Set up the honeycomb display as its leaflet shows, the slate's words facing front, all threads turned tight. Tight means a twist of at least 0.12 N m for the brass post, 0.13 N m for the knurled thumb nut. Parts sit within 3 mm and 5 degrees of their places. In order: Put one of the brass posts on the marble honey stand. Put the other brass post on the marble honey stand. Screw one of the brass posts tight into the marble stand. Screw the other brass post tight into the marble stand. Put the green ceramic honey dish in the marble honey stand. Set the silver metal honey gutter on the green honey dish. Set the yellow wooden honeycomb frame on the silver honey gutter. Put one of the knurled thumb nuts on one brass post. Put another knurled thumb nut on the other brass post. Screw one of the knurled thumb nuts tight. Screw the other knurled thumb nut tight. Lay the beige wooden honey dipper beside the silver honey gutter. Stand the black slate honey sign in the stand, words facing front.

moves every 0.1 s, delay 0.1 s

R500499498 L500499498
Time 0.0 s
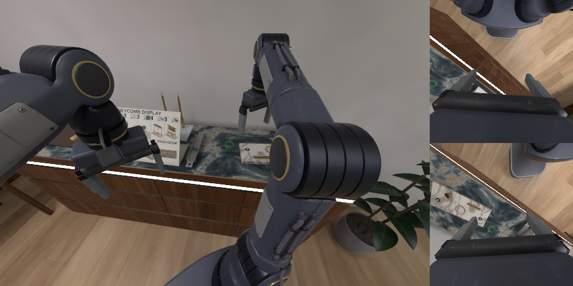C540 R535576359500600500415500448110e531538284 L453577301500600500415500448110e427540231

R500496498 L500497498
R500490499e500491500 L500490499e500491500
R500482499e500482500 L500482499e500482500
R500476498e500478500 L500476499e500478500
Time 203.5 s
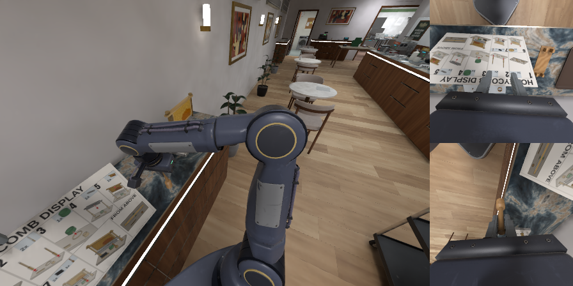C540 R453616336504597526401500513014e524543304 L376599273500600500452500412042e448540239

B514486421
B514487424
B513488429
B512488434
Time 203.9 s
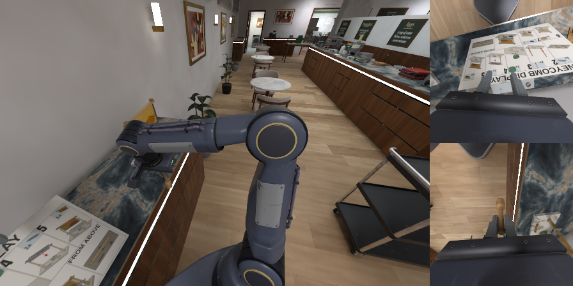C540 R453615336504597526401500513014e524543304 L376599273500600500452500412042e448540238

B510490443
B509491450
B507493461
B505495473
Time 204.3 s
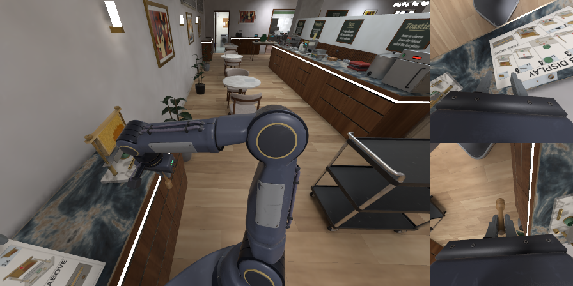C540 R453615336504597526401500513014e525543304 L376599273500600500452500412042e448540239

B502498486
hold
hold
hold
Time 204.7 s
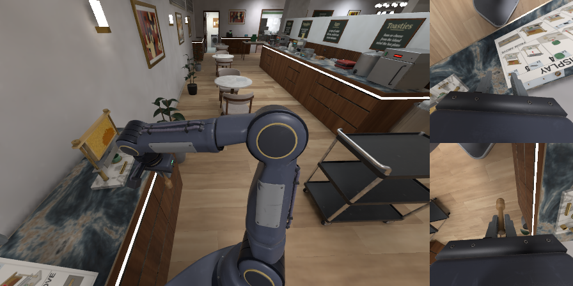C540 R453615336504597526401500513014e526543304 L376599273500600500452500412042e448540241

hold
hold
hold
hold
L491497489500498500540
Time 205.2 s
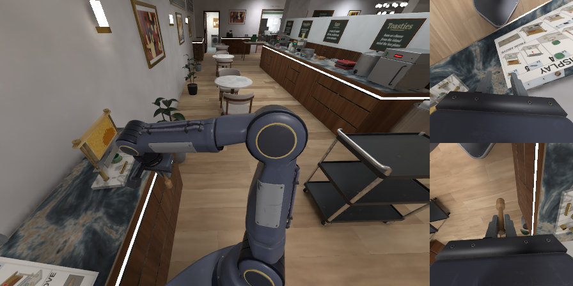C540 R453615336504597526401500513014e526543304 L376599273500600500452500412042e448540241

L479496478500495500540
L466497467500493500540
L458499461500492500540
L451503457500492500540
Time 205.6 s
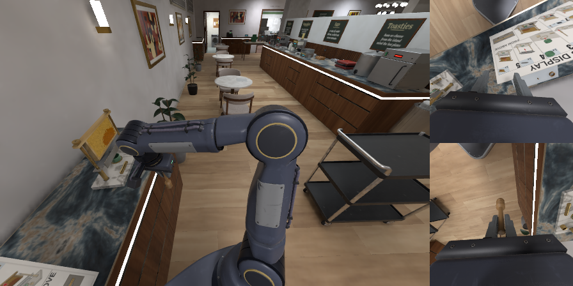C540 R453615336504597526401500513014e526543304 L368598265500600500457500410062e442539239

L451508459500492500528
L453512461500493501500e460508502
L456515464500494501500e462512509
L456520465500494501500e459516513
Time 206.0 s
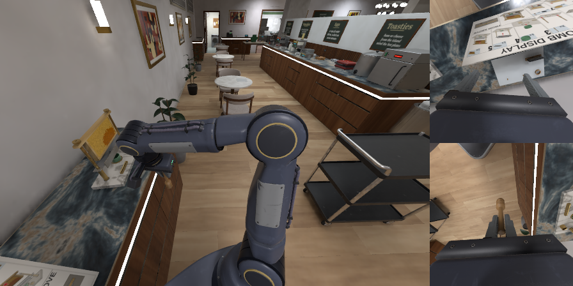C540 R453615336504597526401500513014e526543305 L348601248501600500468500405104e425541238

L456525464500493501500e456520513
L458531463500493501500e454524511
L460536463500494501500e454527507
L465543463500493501500e457528503
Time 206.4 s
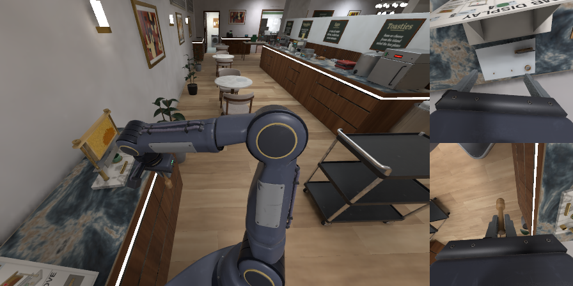C540 R453615336504597526401500513014e526543305 L329612233501600500477500403104e406549242

L472548464500492501500e462528499
L484552465500492501500e471524498
L496555467500492501500e478519498
L509555470500491501500e486513499
